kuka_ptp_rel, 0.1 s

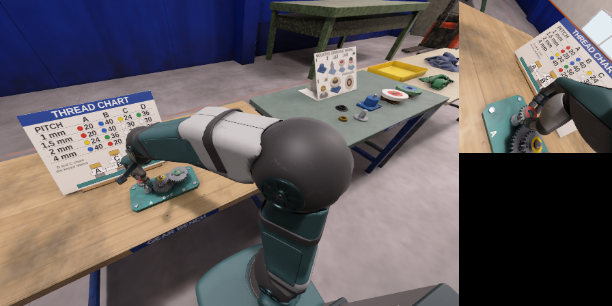R joints -34 2 115 26 0, 464 289 976, 0 0 -100, 83 56 0, 20, tips 15 27 124, 21 63 125, 4 61 125. Torso joints 491. Base. Camera 16 142 1446, 66 -27 -70, -38 -93 0

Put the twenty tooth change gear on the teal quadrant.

PTP_REL {A1 0.04, A2 0.06, A3 0.06, A4 -0.11, A5 -0.03}
GRIP(5.2)
